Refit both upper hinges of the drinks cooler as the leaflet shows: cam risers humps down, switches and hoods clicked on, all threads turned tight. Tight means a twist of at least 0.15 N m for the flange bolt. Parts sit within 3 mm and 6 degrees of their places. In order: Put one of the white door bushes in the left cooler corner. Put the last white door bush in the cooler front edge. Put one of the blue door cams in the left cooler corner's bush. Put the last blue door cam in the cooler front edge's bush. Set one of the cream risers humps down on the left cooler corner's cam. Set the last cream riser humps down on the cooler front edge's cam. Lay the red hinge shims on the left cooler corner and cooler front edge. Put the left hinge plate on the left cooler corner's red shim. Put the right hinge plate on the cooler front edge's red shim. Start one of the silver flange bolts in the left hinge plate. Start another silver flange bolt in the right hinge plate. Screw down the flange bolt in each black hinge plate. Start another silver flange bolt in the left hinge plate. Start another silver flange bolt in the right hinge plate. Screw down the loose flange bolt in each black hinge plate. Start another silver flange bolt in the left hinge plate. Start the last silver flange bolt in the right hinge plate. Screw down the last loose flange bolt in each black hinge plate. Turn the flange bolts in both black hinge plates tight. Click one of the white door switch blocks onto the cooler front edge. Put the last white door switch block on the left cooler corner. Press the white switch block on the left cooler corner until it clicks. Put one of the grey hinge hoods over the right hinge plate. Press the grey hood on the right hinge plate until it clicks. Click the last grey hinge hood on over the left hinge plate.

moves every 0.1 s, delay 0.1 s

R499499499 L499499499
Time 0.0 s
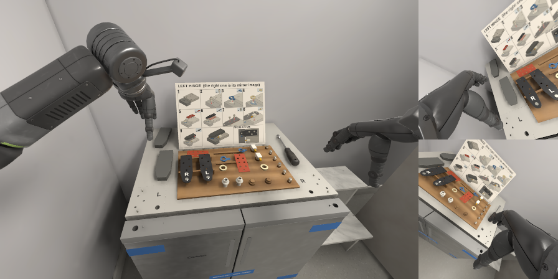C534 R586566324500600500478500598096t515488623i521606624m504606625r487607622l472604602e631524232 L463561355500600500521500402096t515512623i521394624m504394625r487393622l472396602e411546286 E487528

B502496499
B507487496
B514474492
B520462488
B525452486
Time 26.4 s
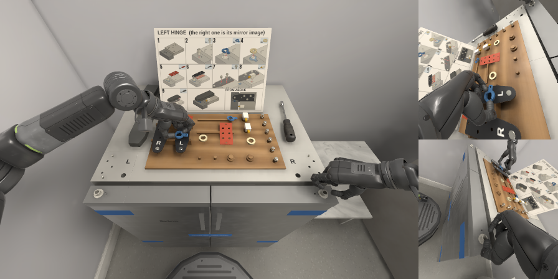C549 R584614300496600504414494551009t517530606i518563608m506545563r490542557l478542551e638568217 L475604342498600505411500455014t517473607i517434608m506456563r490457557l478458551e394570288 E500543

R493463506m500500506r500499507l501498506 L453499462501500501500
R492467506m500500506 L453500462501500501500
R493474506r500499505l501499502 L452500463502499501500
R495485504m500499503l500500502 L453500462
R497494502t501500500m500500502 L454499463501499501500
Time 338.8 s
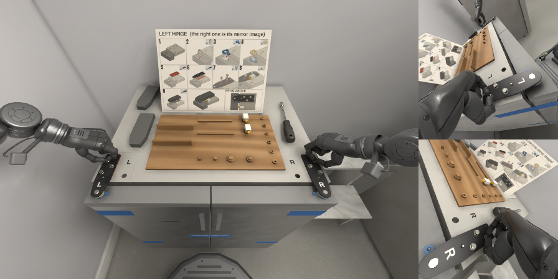C548 R588616327495600508447490584000t514535606i519555609m507544565r490542558l478541553e640553236 L420616328510599501402511485000t520464606i519444609m506455566r490458559l478459553e369551256 E500543

R501501499500518500500 L501500499500516500500
R501501499500516500500t507523484i505478483l501501499 L500500499500515500500t501479486i505521483m500500499r500499499
R501501499500510500500
Rt508524483i505477482m500500499r500501499 L500501499500504500500t500478484i505523481l501499499
Rt509525482i505477481
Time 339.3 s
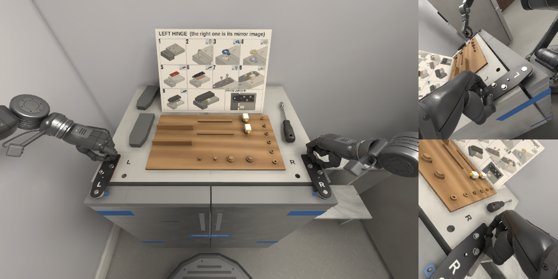C548 R588616327496599509464490593000t513535607i519555609m507544565r490542558l479541552e640553235 L420616327511599500401511504000t521464606i518444609m506455565r490457558l478459553e371551261 E500543

Lt500477484i506523480m500500499r500500499
Rt509526480i505476480
R501501499500504500500 L500501499500504501500t500476483i506524479
R501501499500510500500i506475479m500501499r499500499 L500501499500509501500
R501501499500510500500t510527479l500500499 L500501499500509500500t500475482i506525478l500500499
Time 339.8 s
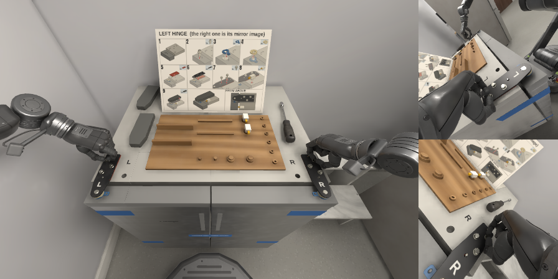C548 R588616327497599510467490594000t513535607i519556609m507544564r490543557l479541552e640554235 L420616328510599499401510507000t521464606i518444609m506455564r490457557l479458552e372551262 E500543

hold
L500501498500502500500t500474481i506526477m500500499r500499499
hold
hold
R501501499500506500500 L500501498500506500500
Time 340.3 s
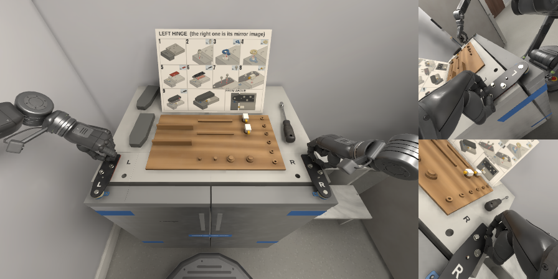C548 R588616326497599510473490596000t513536607i519556609m507545563r490542556l478541551e640554235 L420616327510599499401510513000t520464606i518444609m506455563r490457556l478458551e373551264 E500543

R501501500500511500500 L500501498500510500500
R501501500500510500500 L500501498500509500500
Lt500475481i507526476
Rt511527478m500500499r500501499 L500501498
hold
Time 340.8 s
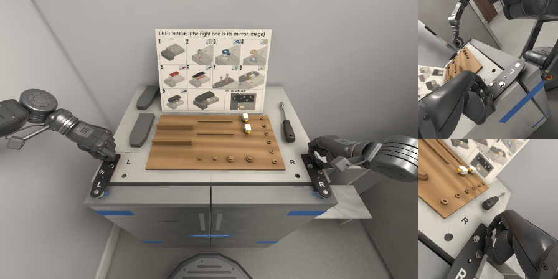C548 R588616327498599510483490598000t513535607i519556609m507545563r490543556l478542551e640554236 L420616328510599498403511523000t520464606i518443609m506455563r490457556l478458551e374551266 E500543

hold
L500501498499506501500
L500501498499510501500
L500501498500509500500
hold
hold
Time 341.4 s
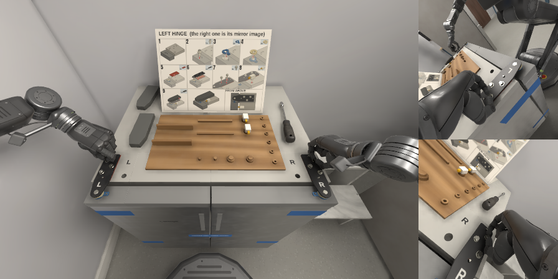C548 R588616326498599510482490598000t513535607i519556609m507545562r490543556l478542551e640554236 L420616328510599497406511532000t520464606i518443609m506455563r490457556l478458551e375551269 E500543

Rt512528477
hold
Rt507516490i502486491 Lt499486492i504516489
R501500499t499500500i500499500 L500500498t500499500i500501500
R501498499500497500500t500499500i500501500 L500497497500497501500t500501500i500499500
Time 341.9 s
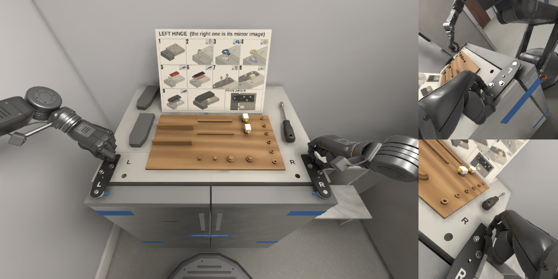C548 R588616327498599510483490598000t514535607i520555609m507545562r490543556l478542551e640554236 L420616328510599497406511532000t520464606i518444609m506455563r490457556l478458551e375551269 E500543

R501495499499491500500t499498500i499502500 L501493497500492502500t500502500i500498500
R501493498500483500500t500497500i500503500 L503492495501484504500t501503500i500497500
R500493496500475501500t501495500i499506500m500499502r500499502l500499501 L506493493501476505500t500503500i499496500m500500501e487492472
R501494495500469500500t503497500i499506499m500499507r500498504l500499503 L508496490501470506500t499504500i499495499m500501505r500500503l501502503
R501495495500467500500i499504499m500498507r500497505l500499503 L509497490500467506500t498502500m500500506r500502506l500502505
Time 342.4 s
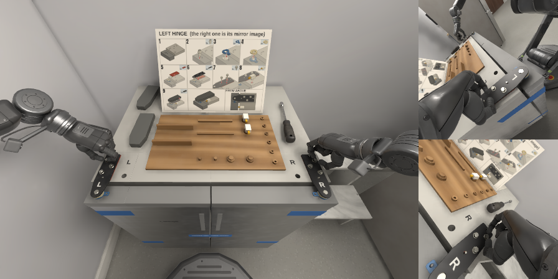C548 R588614325496600508457491590006t514531607i519560609m507545563r490542557l478541551e640554234 L422614325504600499400504507005t520467607i518440609m506455563r490457556l478459551e372550262 E500543

R500498494500466500500t503500500m499499507r500499506l501499506 L509500490499467506500i500498499m500500506r500504505l500501504
R499499494500464501500m499500505l500500504 L507503493499473505500m500500506r500502505l500501502
R498499494500462501500m500500504r500500504l500500503 L505506496499480503500t499500500m500501505r499500503l500500502
R498499494501461501500l500500502 L502505498499489502500m500500502r500499503
R498499493501460501500m500500502r500500502 Lm500500502r500500502l500500502
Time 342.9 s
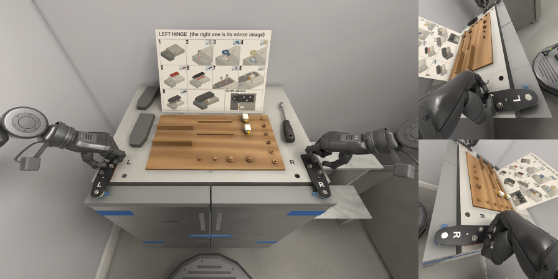C548 R588613323491600504413490549007t517531607i518563608m506543573r490541564l478540557e639553239 L425615322496600498407496462007t518469607i518437608m506457573r490459564l478461556e367550251 E500543

R499499493500460500500r500500502e493497533 L500500500l500500502
R499499493500461500500l501500501e491496535 Lr500501501
R499499493500461500500 Ll501500502
R499499493500461500500l501499501 Lr500500501
R499500493500460500500
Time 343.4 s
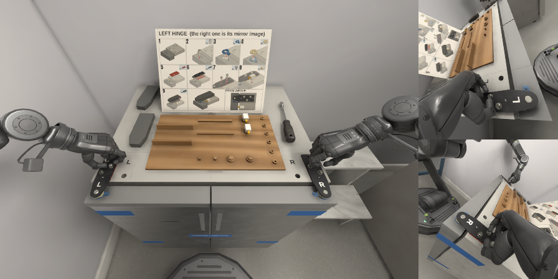C548 R587613319490599498402489483007t517531607i518563608m506543574r490540566l479540559e636552254 L425615322496600498408495461007t518469607i518437608m506456574r490460566l479461559e367550250 E500543

R499500493500461500500
R499501492500461499500e485497530
R499501493500462499500e484496529
R499503495500469499500e486498524
R499506497499477500500
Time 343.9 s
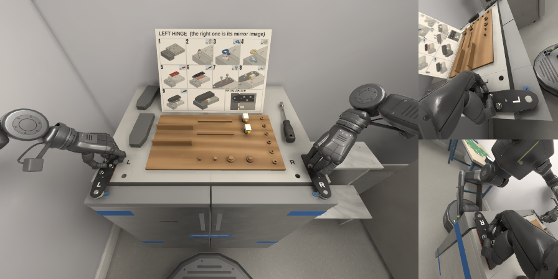C548 R587614315493599492434490426007t517531607i518563608m506543574r490540566l479539560e629551269 L425615322496600498408495461007t518469607i518437608m506456574r490460566l479461560e367550250 E500543

R500505498499487500500
hold
hold
R500501499501499500500 L500500499
R500502499501497500500t500503500i500497500 L501501498t500497500i500503500
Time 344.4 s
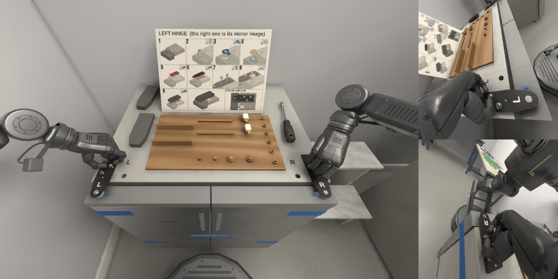C548 R587615315495599490447489416007t517531607i518563608m506543574r490540566l479539560e626552274 L425615322496600498408495461007t518469607i518437608m506456574r490460566l479461560e367550250 E500543

Rt500505500i500495500 Lt500495500i501505500
R501500499i500494500 L500500499i501505500
Ri501494500 Li501506500
Rt501497500i501494500 Li501505500
Ri500499499 Lt500499500i500501500
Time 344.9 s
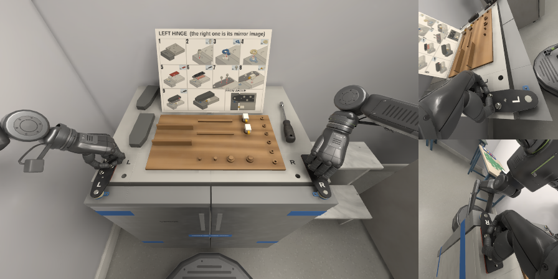C548 R587616315495599491449490415000t517535607i519557609m506543574r490540566l479539560e626552274 L425616322496600498408495461000t518464607i519443609m506456574r490460566l479461560e367550250 E500543

Rt501502498i501496497m500500499r500500499l500500499 Lt500499498i500505497r500500499
Rt500504498i501495497m500500498r500500498 Lm500500499r500500498l500500499
Rr500500497l500501498 Lt500498498i501507497m500500498l500500498
Rm500500498 Lt500496498m500500497r500500498
Rt500504498 Lt501496498i502507497r500500498l500500498
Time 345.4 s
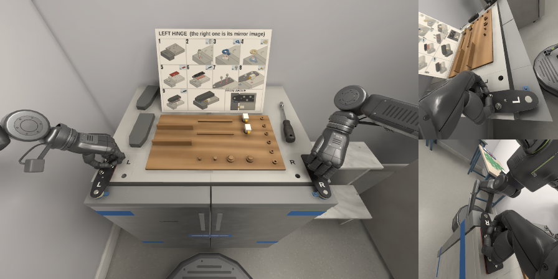C548 R587616315495599491449490415000t518534606i519556608m506543572r490540564l479539558e626552274 L425616322496600498408495461000t517464606i518443609m507456573r490460564l479461558e367550250 E500543

Rt500505498i501494497m500500498r500500499l500500499 Lt501495498i502508496m500500498
Rt500505497 Lt501494497
Rt500506497i501493496r500501499 Li501509495r500499499
Rm500500499r500501499l500500499 L500500498t501493496m500500499l500500499
Rt500507496i501492495 Lt501492496i501510494
Rt501508496i502491495r500500499 Lr500500499
Lt501491495i502511493m500500499
hold
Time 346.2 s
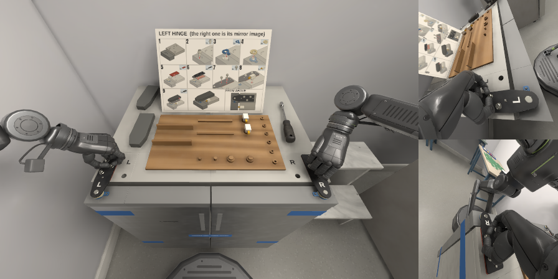C548 R587616315495599491449490415000t518535606i519556608m506543570r490541562l478540556e626552274 L425616322496600498408495461000t518464606i519444609m507456570r490459562l478461556e367550250 E500543

Rt500510495i501490494m500500499r500500499l501500499 Lt501490494i500512492l500499499
Lt501489494i495511493m500500499r499500499
Rt501511494i502488493 Lt503488494
L499499501501500500500i500513492
Rt502512493i503487492m500501499r500501499 Lt505487493i500514491r500499499
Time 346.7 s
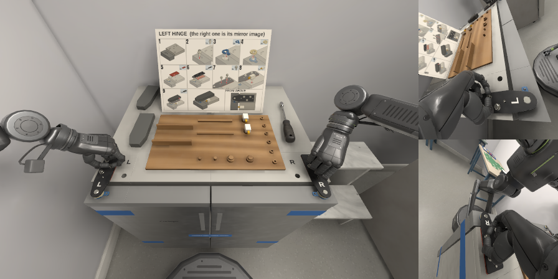C548 R587616315495599491449490415000t517535606i519556608m506543569r490541561l479540555e625552274 L425616321496600498408495462000t515464606i521444609m507456568r490459561l478460555e367550250 E500543

Lt505486492m500500499
Rt502513492l500501499
Rt502514492i503486491m500500499 L498500501t506484491i503516490l501500499
hold
Rt502515491i503485490r500500499 Lt506483490i503517489r500500499
hold
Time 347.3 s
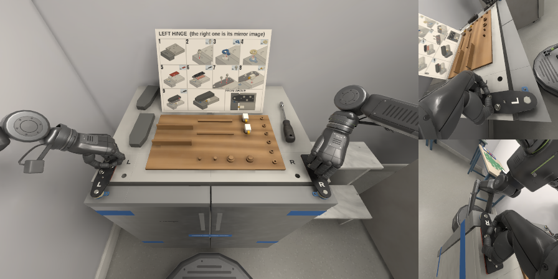C548 R587616315495599491449490415000t518535606i519556608m506544567r490542560l479541554e625552274 L425616321496600498408495462000t516464607i519444609m507456567r490458560l479460554e367550250 E500543

R500500500500503500500t502516490i503484489m500500499 L498500501500503500500t505482489i504517488m500500499
R500500500500509500500 L499500501500509500500i504518487
R500500500500514500500t502517489i503483488l500500499 L499500501500514500500
R500500500500516500500 L499500501500516500500t504481488i504519486r500499499l500500499
R501500500500516500500t503518489i503482488m500500499r500500499 L499500500500516500500e504496512
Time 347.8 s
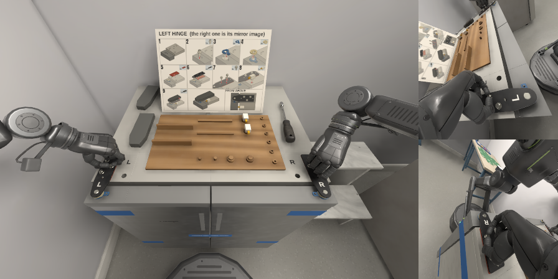C548 R587616315494599492438490422000t517535606i519555608m506544566r490542560l479541554e628553271 L425616322496600499403495475000t518464607i519444609m507456566r490458559l479460554e368550253 E500543

R501499500500516500500 L499500500500516500500t503480487i504520485m500499499
R501499500500516500500t505519488i504481487 L500500500500516500500
R501500500500516500500 L500500500500516500500t502479486i505521484r500500499l500499499
R501500500500516500500t505520487i504480485r499501499l500500499 L500500500500517500500
R500500501500516500500 L500500499500517500500t501478485i505522483m500500499
